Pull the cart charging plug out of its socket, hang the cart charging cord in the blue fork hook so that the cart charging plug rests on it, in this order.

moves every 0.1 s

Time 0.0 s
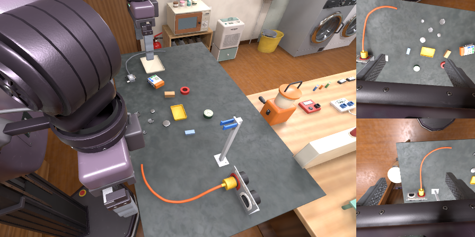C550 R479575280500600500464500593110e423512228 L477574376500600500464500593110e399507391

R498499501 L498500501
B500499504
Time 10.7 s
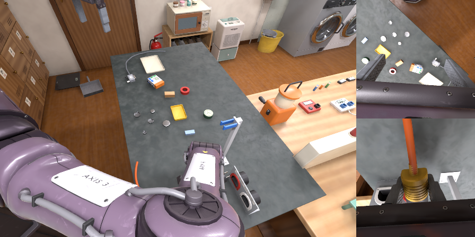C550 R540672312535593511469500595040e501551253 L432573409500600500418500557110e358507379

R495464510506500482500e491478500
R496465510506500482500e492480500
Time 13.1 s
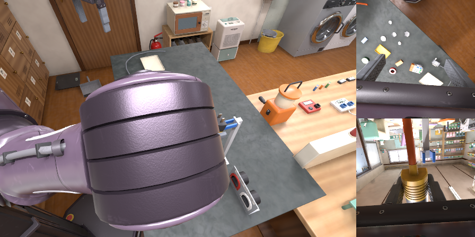C550 R536612331595509530470500595040e495530267 L432574410500600500418500557110e359507379

R499500500
hold
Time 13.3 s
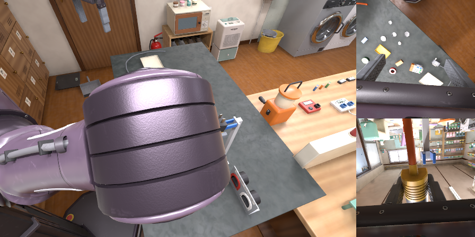C550 R536612331595509530470500595040e496530268 L432574410500600500418500557110e359507379

hold
R500497503501500497500
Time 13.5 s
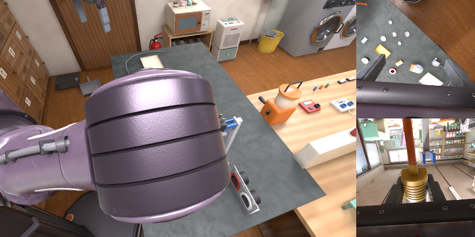C550 R536612331595509530470500595040e496530268 L432574410500600500418500557110e359507379

R502495507502501494500
R504493513503502491500
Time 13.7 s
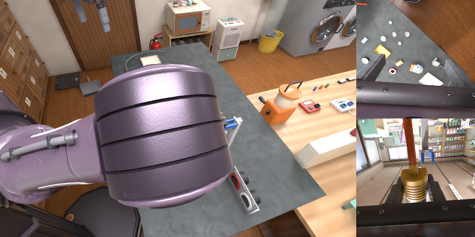C550 R537611332595506530470500595040e497532271 L431573409500600500418500557110e359507379

R506492517504503488500
R508493516503502490500
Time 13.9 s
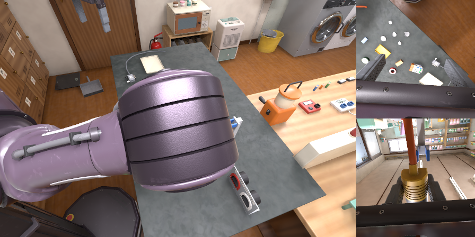C550 R538610335596498528472500596040e500536275 L431574410500600500418500557110e359507379

R510495513502501493500
R512496509502500495500
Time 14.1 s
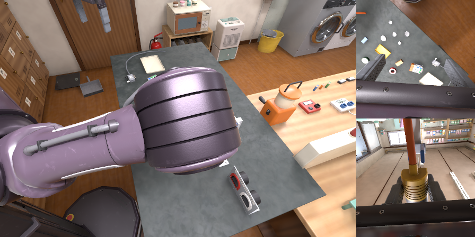C550 R542609340596490526474500597040e502538279 L432574410500600500418500558110e359507379

R514497506501500498500
R515498506
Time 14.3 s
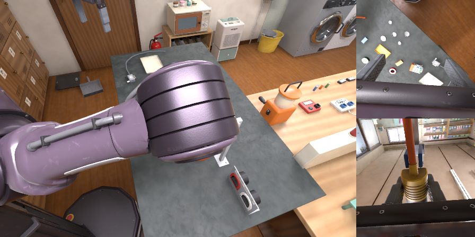C550 R545609341596488526474500597040e502538281 L432574410500600500418500557110e358507379

R515499505
R514501505
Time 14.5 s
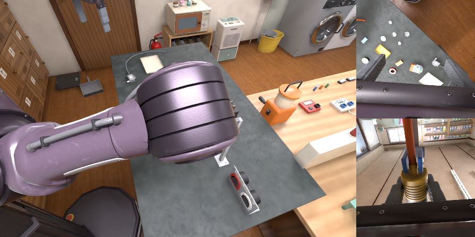C550 R548609342596488526474500597040e502538282 L431574410500600500418500557110e358507379

R511502504
R505503503
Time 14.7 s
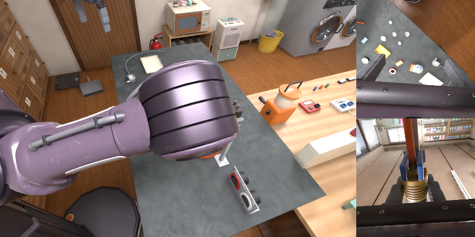C550 R552609343596488526474500597040e502538283 L432574410500600500418500557110e358507379

R501504501
hold
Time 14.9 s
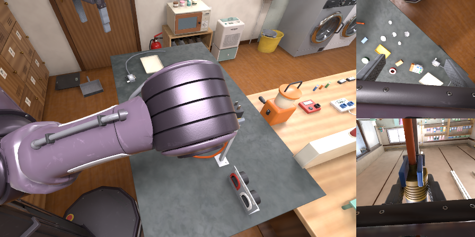C550 R553611344596488526474500597040e503539284 L432574410500600500418500557110e358507379

R498500499
hold
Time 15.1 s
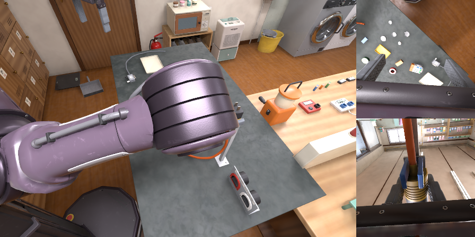C550 R553611344596488526474500597040e503539284 L432574410500600500418500557110e358507379

hold
R498498500500500500529
hold
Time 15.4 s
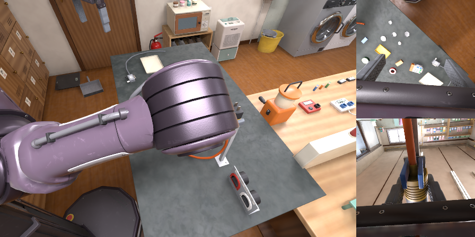C550 R553611344596488526474500597040e503539284 L432574410500600500418500557110e358507379

hold
hold
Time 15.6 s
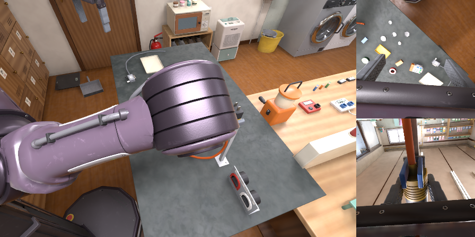C550 R552611344596488526474500597050e503539284 L432574410500600500418500557110e358507379

hold
hold
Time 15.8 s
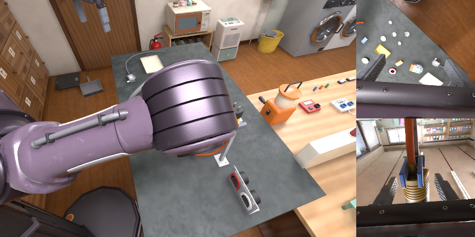C550 R552611344596488526474500597069e503539284 L431574410500600500418500557110e358507379

R497499499
R491499497500500501500
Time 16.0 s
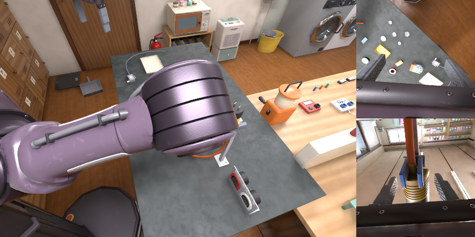C550 R552611344596488526474500597069e503539284 L432574410500600500418500557110e358507379

R483499495499500503500
R471498491498500506500
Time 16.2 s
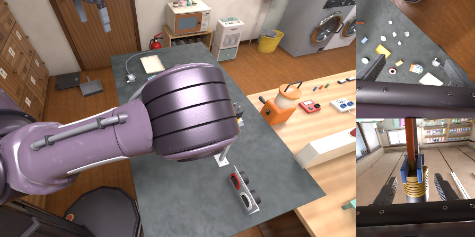C550 R550611343596490526474500597069e503539281 L432574410500600500418500557110e358507379

R461498488498500508500
R457498487497500509500e503516459
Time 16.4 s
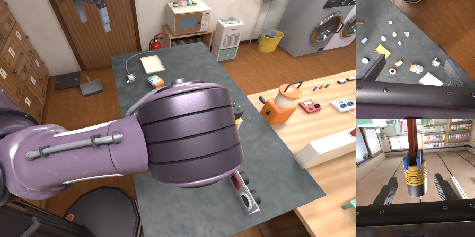C550 R541611341597497526474500597069e502540274 L432574410500600500418500558110e358507379

R458498488497500509500
R468498490498500506500
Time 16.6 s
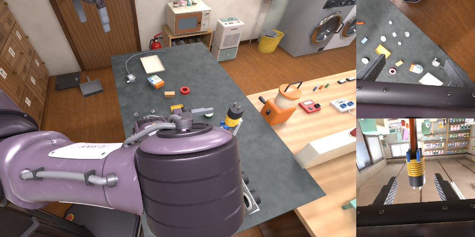C550 R531611338596505526474500597069e503545264 L431573409500600500418500557110e358507379

R479499494499500504500
R489499498
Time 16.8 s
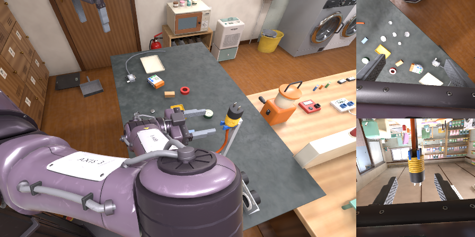C550 R527610337596508526474500597069e503547260 L431573409500600500418500557110e359507379

hold
hold
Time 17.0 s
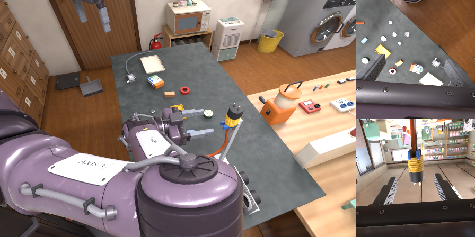C550 R526610337596509526474500597069e503548260 L432574410500600500418500557110e359507379

hold
hold
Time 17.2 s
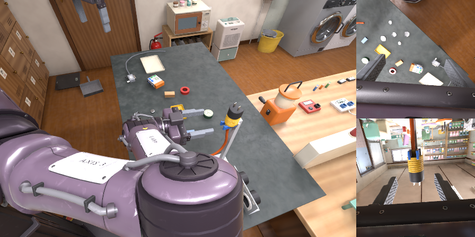C550 R526611337596509526474500597069e503548260 L432574410500600500418500557110e359507379

hold
hold
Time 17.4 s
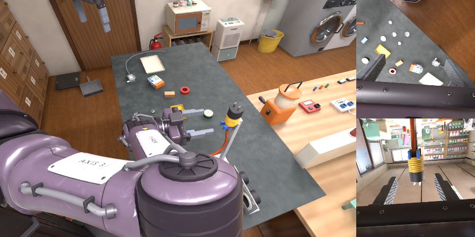C550 R526610337596509526474500597069e503548260 L432574409500600500418500557110e359507379

R499499498
hold
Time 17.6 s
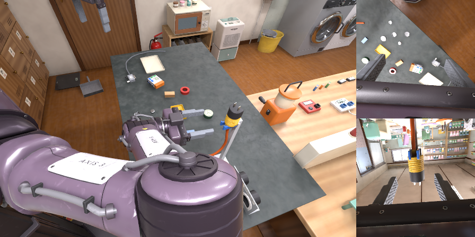C550 R526610336596509526474500597069e503547260 L432574410500600500418500557110e359507379

hold
hold
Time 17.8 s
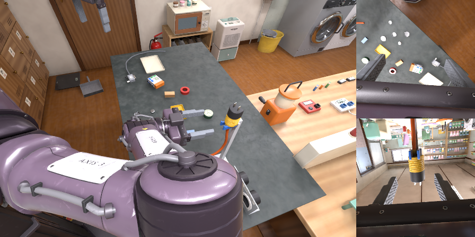C550 R526610336596509526474500597069e503547260 L432574410500600500418500557110e359507379

hold
hold
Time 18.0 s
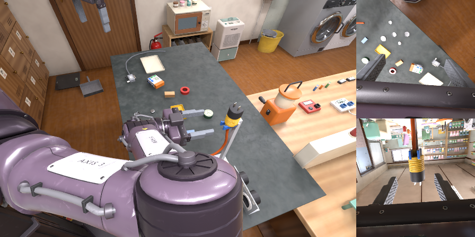C550 R526610336596509526474500597069e503547260 L432574410500600500418500557110e359507379

hold
hold
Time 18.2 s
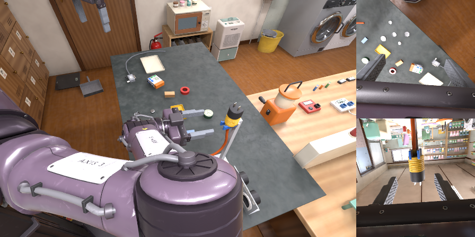C550 R526610336596509526474500597069e503547260 L432574410500600500418500557110e359507379

hold
hold
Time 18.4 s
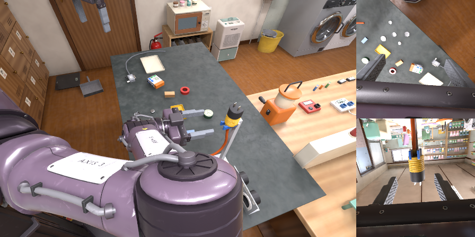C550 R526610336596509526474500597069e503547260 L432574410500600500418500557110e359507379

done
